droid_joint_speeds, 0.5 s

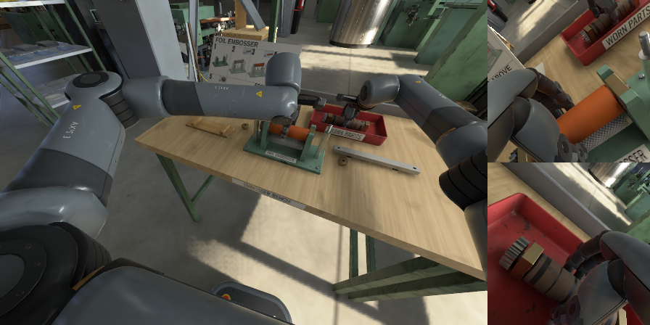R joints 81 39 -66 32 -110 51 -158, 825 -229 29, 9 -2 -100, 98 -15 10, 42, tips 16 18 124, 26 77 125, 6 76 125, -15 77 121. L joints 88 53 -74 112 63 -73 72, 600 6 98, 0 -1 -100, -98 18 0, 42, tips 16 -16 124, 26 -74 125, 6 -75 125, -15 -75 121. Torso joints 528. Base. Camera 127 22 422, 65 19 -73, 27 -96 0

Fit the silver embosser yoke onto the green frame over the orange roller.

[0.12, 0.09, 0.01, 0.07, 0.03, 0.15, -0.01, 0.23, 0.002, -0.018, 0.002, 0.001, 0.017, 0.002, 0.000, 0.018, 0.000, -0.002, 0.021, 0.000, 0.17, 0.00, 0.18, -0.10, 0.26, -0.17, -0.15, 0.41, 0.000, 0.003, 0.001, 0.001, -0.006, 0.000, 0.000, -0.005, 0.001, 0.000, -0.005, 0.000, 0.000, 0.000, 0.000, 0.000]
